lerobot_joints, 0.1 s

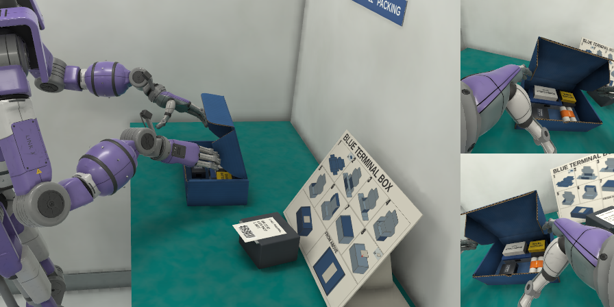R joints 15 29 -28 117 11 -49 84, 459 -66 965, 31 70 -64, 92 -40 0, 96, tips 15 -35 107, 22 127 110, 4 129 109, -12 129 106. L joints 28 40 -25 94 73 -41 28, 499 136 964, 2 -77 -64, -100 -2 0, 96, tips 15 35 107, 23 -127 109, 4 -129 109, -12 -129 106. Torso joints 529. Base. Camera 97 -1344 1646, 32 84 -45, 94 -33 6
{"right_j1.pos": 15.2, "right_j2.pos": 29.1, "right_j3.pos": -28.3, "right_j4.pos": 117.0, "right_j5.pos": 10.8, "right_j6.pos": -48.5, "right_j7.pos": 83.9, "right_grip.pos": 100, "right_thumb_x.pos": 15.3, "right_thumb_y.pos": -35.0, "right_thumb_z.pos": 107.3, "right_index_x.pos": 22.3, "right_index_y.pos": 127.0, "right_index_z.pos": 109.6, "right_middle_x.pos": 4.0, "right_middle_y.pos": 128.8, "right_middle_z.pos": 109.3, "right_ring_x.pos": -12.2, "right_ring_y.pos": 129.4, "right_ring_z.pos": 105.8, "left_j1.pos": 27.8, "left_j2.pos": 39.6, "left_j3.pos": -24.8, "left_j4.pos": 94.4, "left_j5.pos": 72.7, "left_j6.pos": -41.3, "left_j7.pos": 28.0, "left_grip.pos": 100, "left_thumb_x.pos": 15.3, "left_thumb_y.pos": 35.1, "left_thumb_z.pos": 107.5, "left_index_x.pos": 22.6, "left_index_y.pos": -127.4, "left_index_z.pos": 108.9, "left_middle_x.pos": 3.7, "left_middle_y.pos": -128.9, "left_middle_z.pos": 109.3, "left_ring_x.pos": -12.3, "left_ring_y.pos": -129.0, "left_ring_z.pos": 106.1, "t1.pos": 529.2, "forward.pos": 0.0, "left.pos": 0.0, "turn_left.pos": 0.0}

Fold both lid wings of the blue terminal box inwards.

{"right_j1.pos": 14.6, "right_j2.pos": 30.2, "right_j3.pos": -29.4, "right_j4.pos": 117.1, "right_j5.pos": 11.1, "right_j6.pos": -49.0, "right_j7.pos": 82.5, "right_grip.pos": 100, "right_thumb_x.pos": 15.2, "right_thumb_y.pos": -34.7, "right_thumb_z.pos": 107.6, "right_index_x.pos": 22.3, "right_index_y.pos": 126.0, "right_index_z.pos": 110.7, "right_middle_x.pos": 4.0, "right_middle_y.pos": 128.6, "right_middle_z.pos": 109.4, "right_ring_x.pos": -12.7, "right_ring_y.pos": 128.8, "right_ring_z.pos": 106.4, "left_j1.pos": 26.9, "left_j2.pos": 40.3, "left_j3.pos": -25.4, "left_j4.pos": 94.2, "left_j5.pos": 73.1, "left_j6.pos": -41.3, "left_j7.pos": 25.4, "left_grip.pos": 100, "left_thumb_x.pos": 14.6, "left_thumb_y.pos": 35.0, "left_thumb_z.pos": 107.4, "left_index_x.pos": 22.4, "left_index_y.pos": -125.7, "left_index_z.pos": 110.6, "left_middle_x.pos": 3.7, "left_middle_y.pos": -128.7, "left_middle_z.pos": 109.4, "left_ring_x.pos": -12.2, "left_ring_y.pos": -129.1, "left_ring_z.pos": 106.0, "t1.pos": 529.2, "forward.pos": 0.3, "left.pos": 0.1, "turn_left.pos": 0.0}
